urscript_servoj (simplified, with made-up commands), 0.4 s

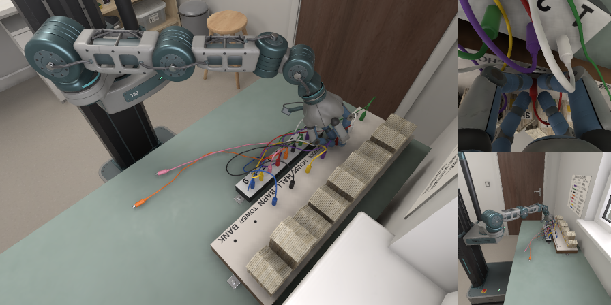R joints 52 -93 87 16 13 45 -36, 714 278 802, 49 22 -84, 31 86 41, 19, tips 0 -18 155, 18 0 155, 0 20 157, -21 0 157. Torso joints 558. Camera 841 -270 1404, -43 41 -80, 74 68 -5
servoj([0.9045, -1.6275, 1.5106, 0.2803, 0.2271, 0.7881, -0.6214])
rq_move(225)
set_thumb([0.000, -0.018, 0.155])
set_index([0.018, 0.000, 0.155])
set_middle([0.000, 0.020, 0.157])
set_ring([-0.021, 0.000, 0.157])
set_torso([0.558])

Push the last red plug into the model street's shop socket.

servoj([0.8997, -1.6209, 1.5128, 0.2818, 0.2253, 0.7892, -0.6217])
rq_move(198)
set_thumb([0.000, -0.030, 0.159])
set_index([0.030, 0.000, 0.160])
set_middle([0.000, 0.025, 0.158])
set_ring([-0.024, 0.000, 0.158])
